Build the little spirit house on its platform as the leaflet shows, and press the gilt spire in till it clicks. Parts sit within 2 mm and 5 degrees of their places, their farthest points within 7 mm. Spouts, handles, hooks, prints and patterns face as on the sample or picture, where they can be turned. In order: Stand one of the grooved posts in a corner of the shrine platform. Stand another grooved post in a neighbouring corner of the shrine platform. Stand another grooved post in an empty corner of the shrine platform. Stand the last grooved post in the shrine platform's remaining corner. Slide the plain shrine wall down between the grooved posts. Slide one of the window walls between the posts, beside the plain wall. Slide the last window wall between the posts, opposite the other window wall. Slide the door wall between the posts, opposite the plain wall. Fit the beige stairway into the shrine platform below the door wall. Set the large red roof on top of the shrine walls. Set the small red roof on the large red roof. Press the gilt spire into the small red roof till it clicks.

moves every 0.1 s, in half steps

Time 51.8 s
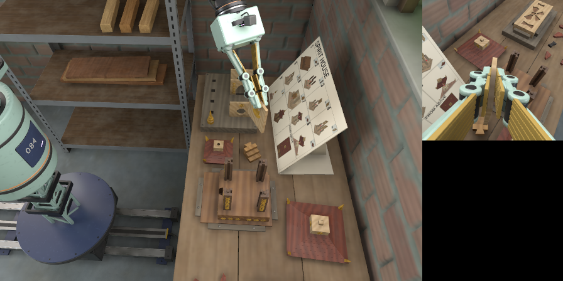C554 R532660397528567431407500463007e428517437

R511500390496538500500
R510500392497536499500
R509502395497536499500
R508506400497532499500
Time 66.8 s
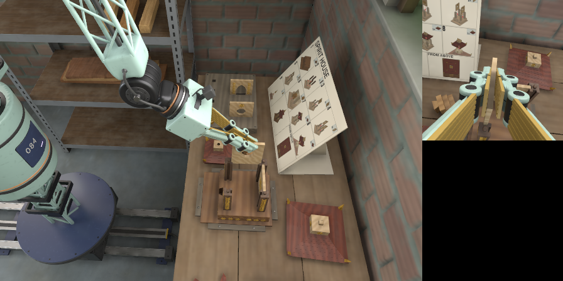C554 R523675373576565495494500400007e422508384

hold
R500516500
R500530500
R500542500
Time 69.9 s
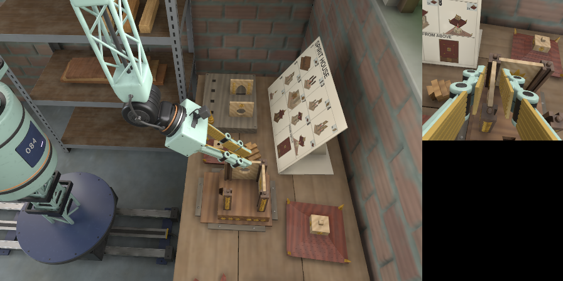C554 R519692374576565495494500400026e435522382

R482462555
R492486591
R498500606
R494500608
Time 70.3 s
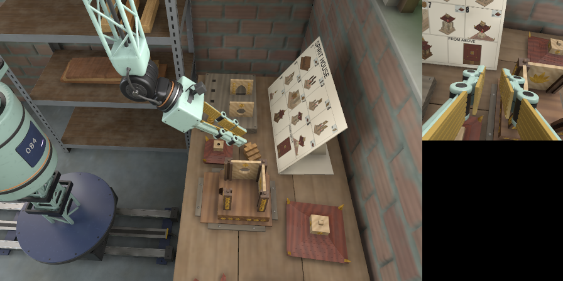C554 R517688393576565495494500400026e432517396

R494500608
R494502608
R493504606
R494504608
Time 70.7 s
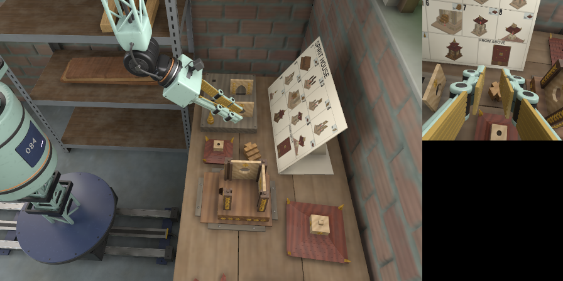C554 R515689416576565495493500400026e432517416

R496506607501500502500
R495508605
R497516599
R503524587
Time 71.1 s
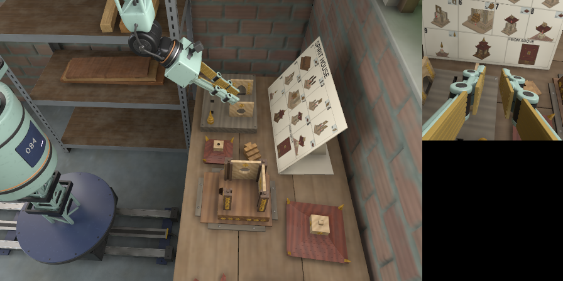C554 R515691436575566494493500400026e431519435

R511530558
R514532531
R512524509
R505514502
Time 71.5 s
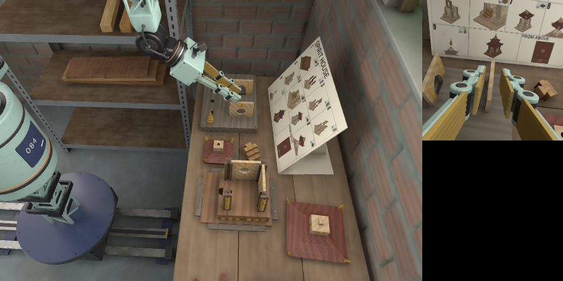C554 R517697444575566494493500400026e434525443

R504504498
hold
hold
hold
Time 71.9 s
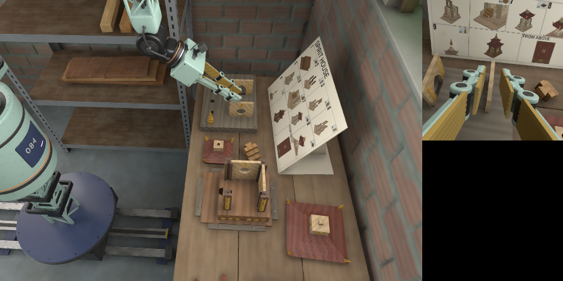C554 R517698444575566495493500400026e435526443

R507510501
R513524500
R520534499
R521536498
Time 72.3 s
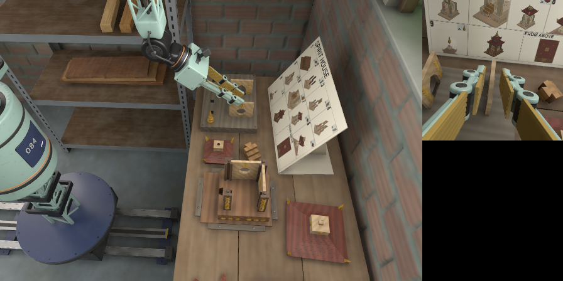C554 R521703444575566495493500400026e438530443

R521534498
R520530499
R513524500
R509516500
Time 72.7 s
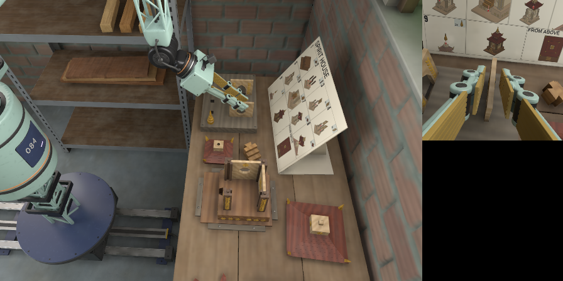C554 R524709444575566495493500400026e443536443

R504508500
R503502501
hold
R500500500500500500474
hold
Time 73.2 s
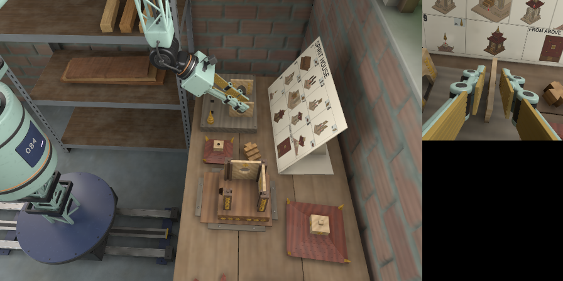C554 R525710444575566495493500400026e444537443

hold
hold
hold
hold
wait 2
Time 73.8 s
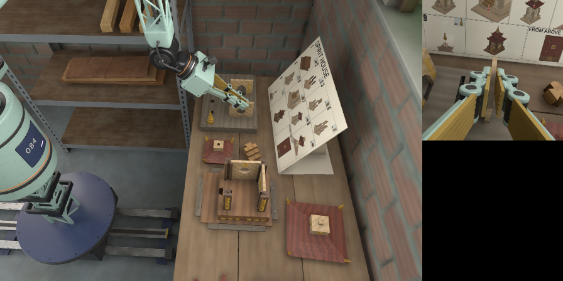C554 R525710444575566495493500400007e444537443

R500486500
R500472500
R498462501
R499460498
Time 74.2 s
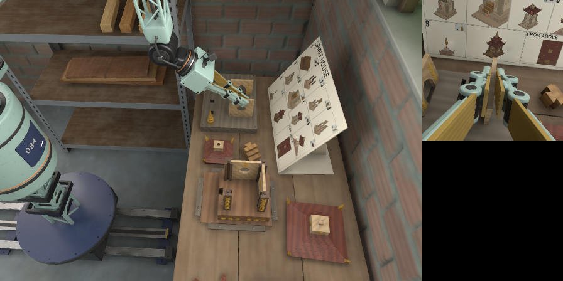C554 R525706444575565495493500400007e441533442

R501452488
R499442478
R499434455
R497430436
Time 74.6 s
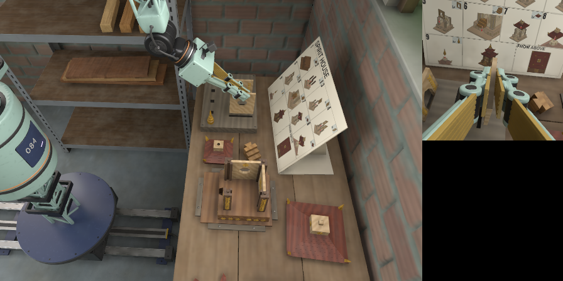C554 R525692439575565495493500400007e434522436

R497432422
R498436415
R497442411
R496444409
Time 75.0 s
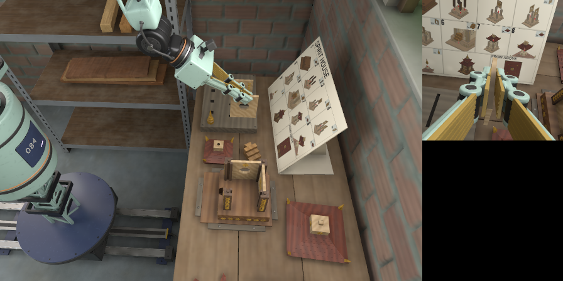C554 R524679421575566496494501400007e425510420

R496446409
R497450406
R498456403
R497460402
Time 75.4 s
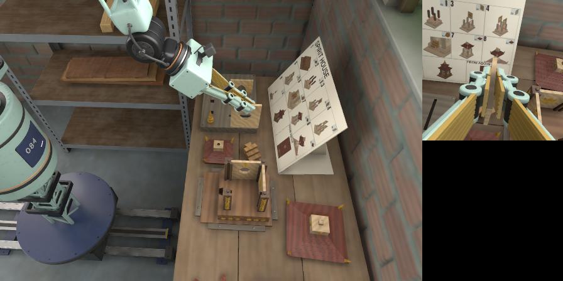C554 R523669403575566496494501400007e416502405

R496466400
R496470400
R495478398
R496486395
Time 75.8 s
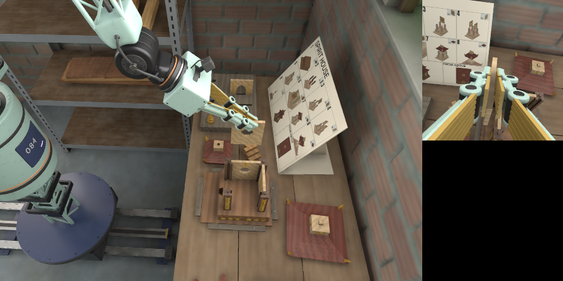C554 R522661379575566496494501400007e410498390

R496492395499504498500
R495498398
R496504404
R498510415
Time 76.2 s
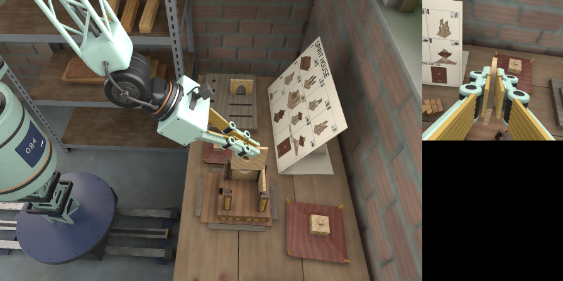C554 R522661356576565495493501400007e408499376

R498518437
R500522462497502499500
R500518484
R500512496
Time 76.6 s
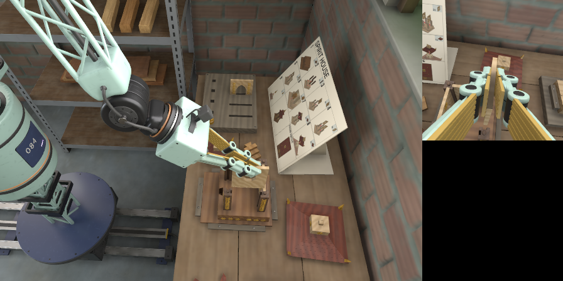C554 R521665347576565495493500400007e410503369

hold
R500502500
hold
hold
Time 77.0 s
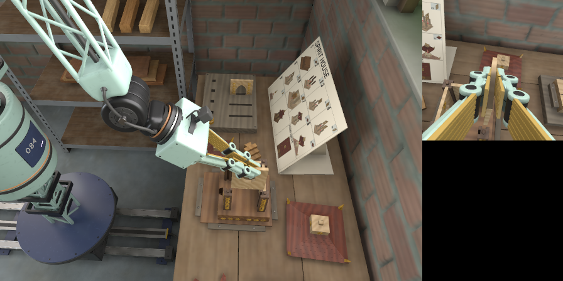C554 R521666347576565494492500400007e411503369

R500514500
R500526500501498502500
R500532500
R498528501
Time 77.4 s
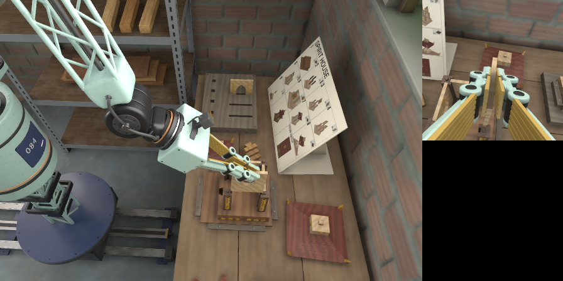C554 R521671347575566495493500400007e414506368

R498524501
R500520500
R500514500
R500512500
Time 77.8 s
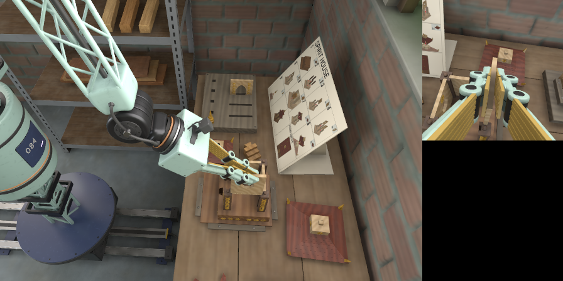C554 R521675347575566495493500400007e417509367

hold
hold
hold
R500514500
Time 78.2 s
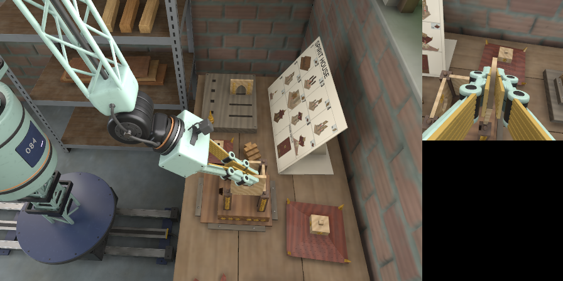C554 R521676347575566495493500400007e418509366

R500530500
R500542500
R500544500
R500548500
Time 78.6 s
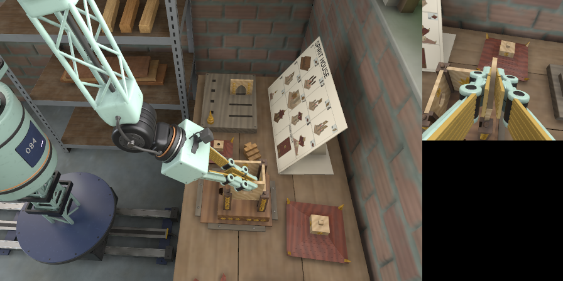C554 R521685347575566495493500400007e423515364

R500548500
R500548500
R498546501
R500542500
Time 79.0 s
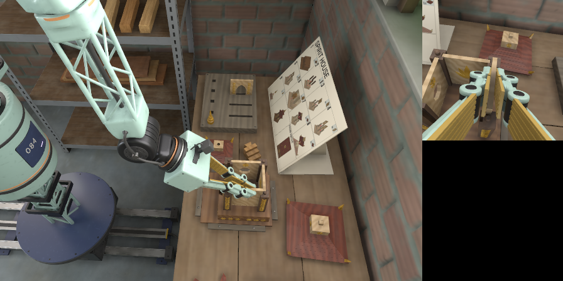C554 R521695347575566495493500400007e430524362

R500534500
R500524500
R498516501
R498508501
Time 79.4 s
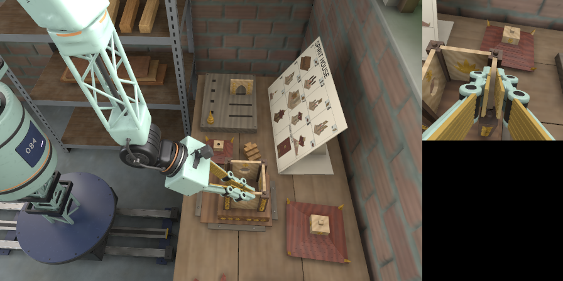C554 R521699347576565495493500400007e434529360

hold
R500504500
hold
R500500500500500500500
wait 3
R500500500500500500519
hold
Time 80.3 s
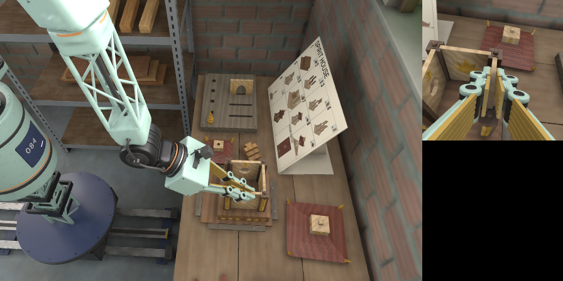C554 R521699347576565495493500400007e434529360

hold
hold
hold
hold
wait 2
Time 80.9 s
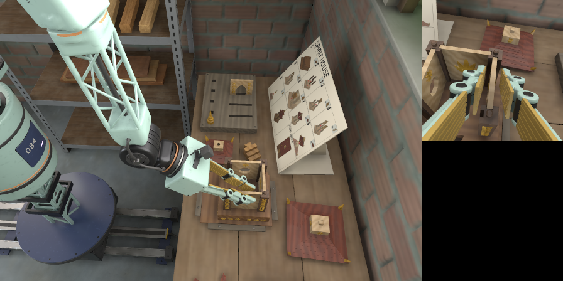C554 R521699347576565495493500400026e434529360

R494486501
R485468501501498502500
R478442501
R478428505500500500500
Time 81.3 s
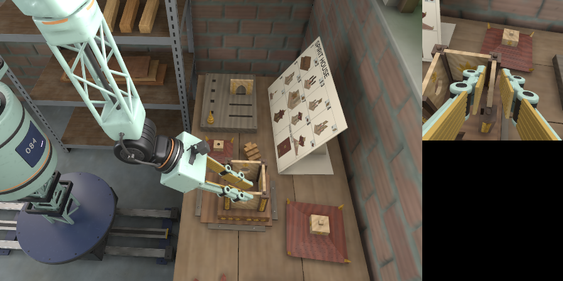C554 R519695347575566496494500400026e429522361

R484434538
R495452571
R501476595
R502488606
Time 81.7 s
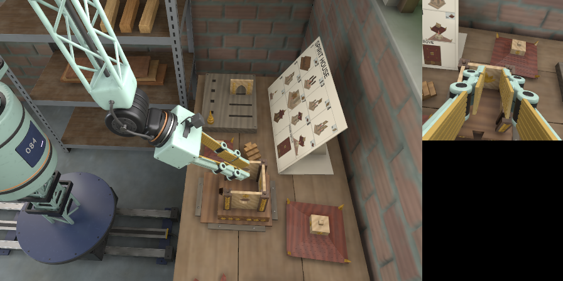C554 R516682360576565495494500400026e423512373

R501496611
R501496611
R500498609
R501498608
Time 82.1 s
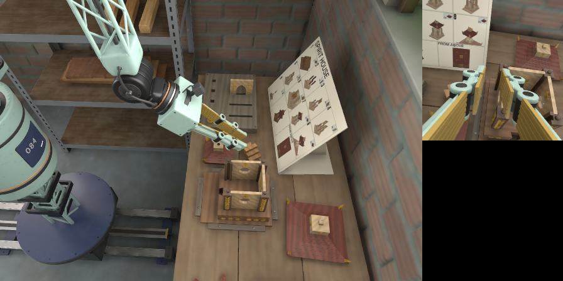C554 R516681384575565495493500400026e425511392

R501500608
R500500609
R500502609
R500502609
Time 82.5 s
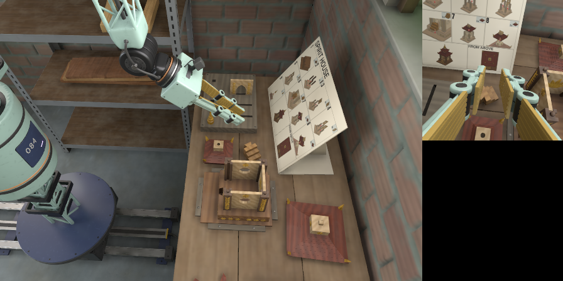C554 R516681408576565495493500400026e426510411

R501504608
R500504609
R500506609
R501508608
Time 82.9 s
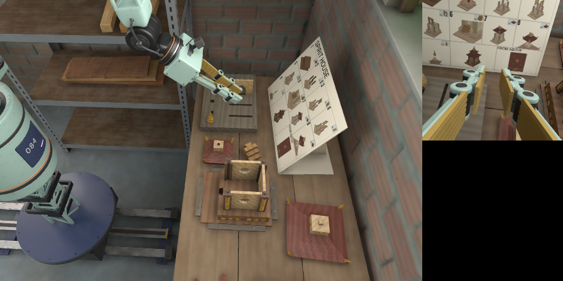C554 R516682431576565495493500400026e425512430

R501514608
R500518609
R500522606
R500528602
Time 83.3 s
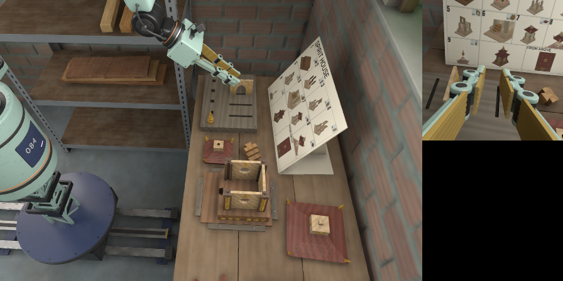C554 R516686455575565494493500400026e424516449

R503536594
R509540584
R513540559
R515534533
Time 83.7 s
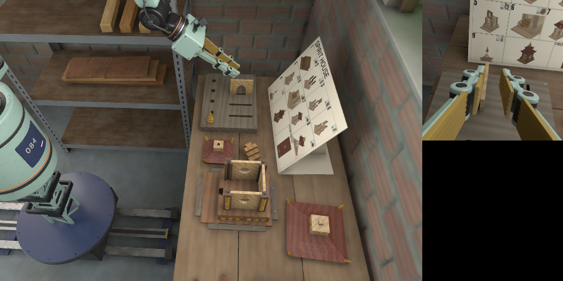C554 R517693471575565494493499400026e426525463

R511524512
R506512503
R502504499
hold
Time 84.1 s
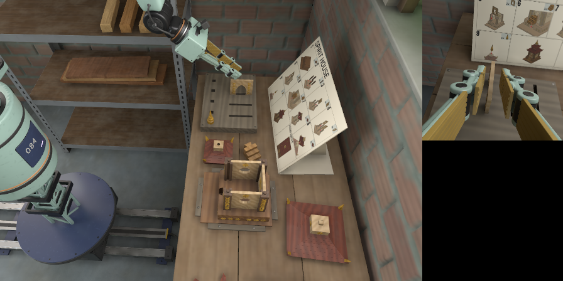C554 R519697474576565495493500400026e428528465

hold
R506512499
R515524499
R522534499
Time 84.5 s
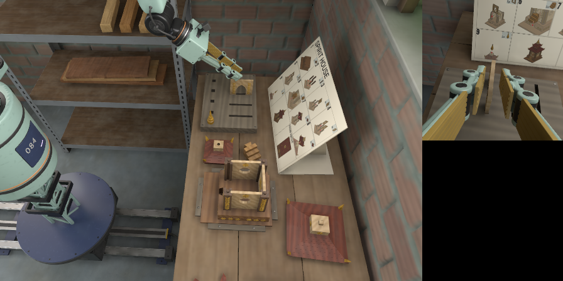C554 R521700474575566495494500400026e430530465

R524534498
R521534498
R520532499
R513524500
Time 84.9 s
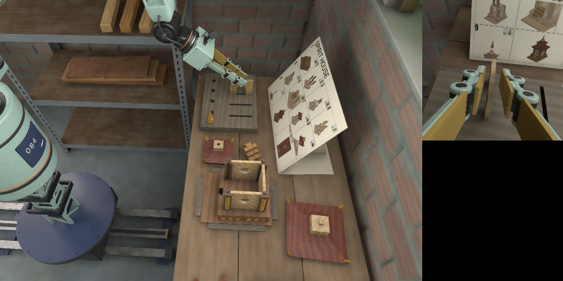C554 R526707474575565495494500400026e435537465

R509518500
hold
R502502499
hold
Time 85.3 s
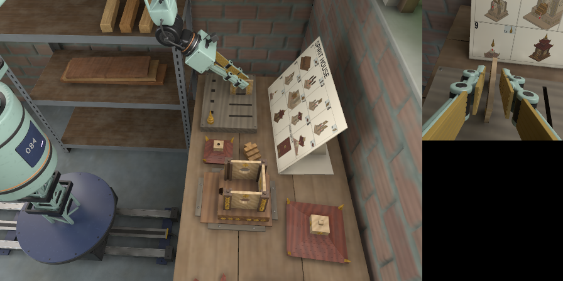C554 R527710474576565495494500400026e437540465

R500500500500500500474
hold
R500500500
hold
hold
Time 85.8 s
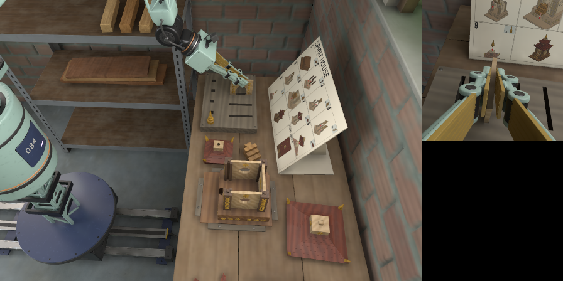C554 R527710474576565495494500400007e437540465

hold
hold
hold
R500486500
R500472500
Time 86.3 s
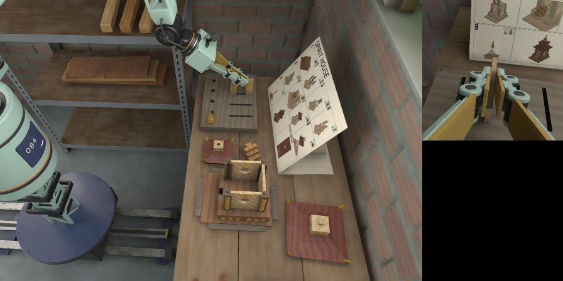C554 R527709474576565495494500400007e437539465

R500462500
R499458498
R499450489500504500500
R498440479500510500500
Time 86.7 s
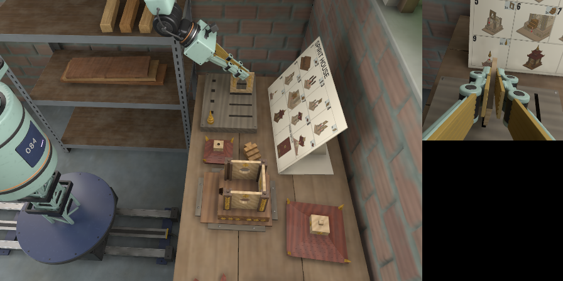C554 R527699473576565495493500400007e432531462

R493434458500520500500
R490428439500530500500
R490432426498536501500
R489440420498540501500
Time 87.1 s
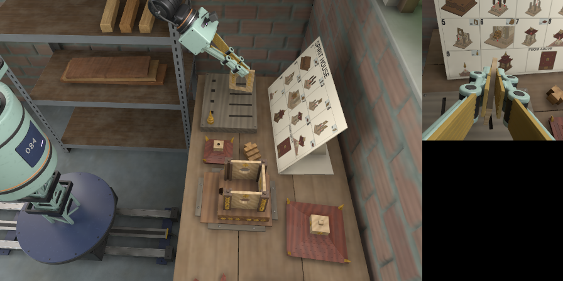C554 R525683459572566479472501404007e423519457

R488448418497540499500
R486452415497540499500
R485458413496540500500
R486464410496540500500
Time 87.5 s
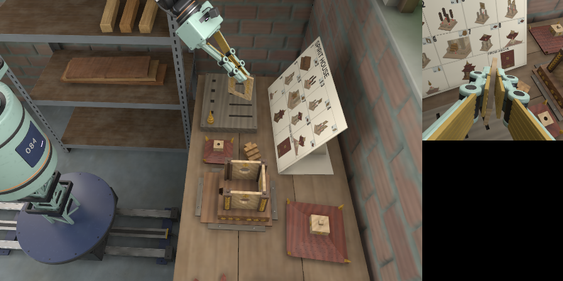C554 R522673440564566460446501416007e418513453

R487468407496542500500
R486472406498542501500
R484474407498540501500
R485474404497540499500
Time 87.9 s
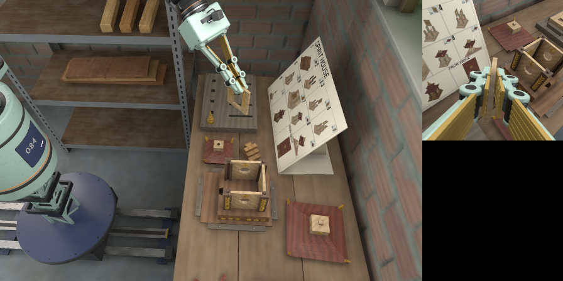C554 R519667420550566444425501434007e418510446

R486478403496540500500
R485480401496540500500
R484484402497538499500
R483484400497538499500
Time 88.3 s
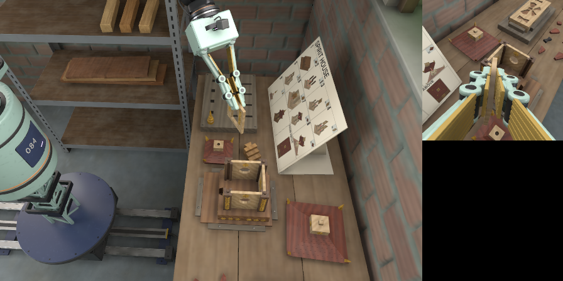C554 R515663399532566432409501458007e421510438

R483484400496538502500
R484488402496540502500
R484492402497540499500
R484496402497538499500
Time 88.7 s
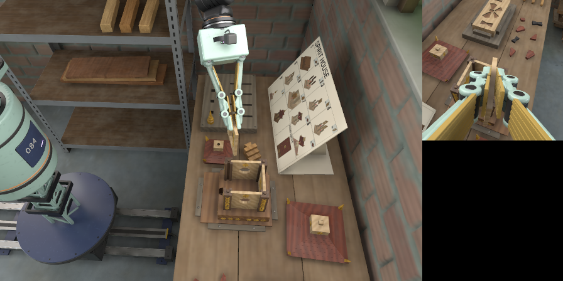C554 R512660378511566426401500486007e427513428

R485504408496534500500
R488510418496530500500
R491520441497522499500
R494526464498514501500
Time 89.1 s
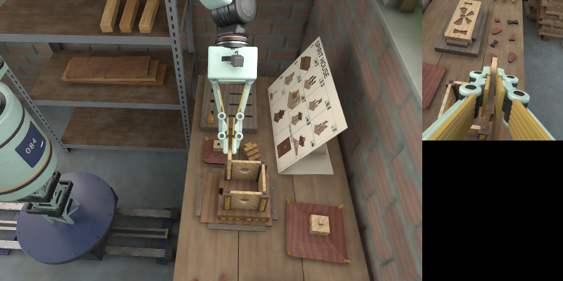C554 R509663362495566425400500506007e434519418

R499520485
R500512496
R498504501
hold
